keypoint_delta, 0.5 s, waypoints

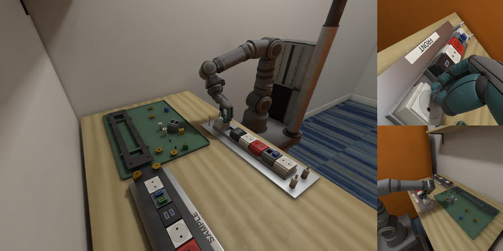R 140 392 633, 1 100 -2, 53 -2 -85, 0, tips 14 41 100, 18 53 104, 3 46 102. Base. Camera 453, -2 55 83, 100 3 0

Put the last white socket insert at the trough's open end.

R497500503487500523510501486t498477507i500497502m500509505 B500500500
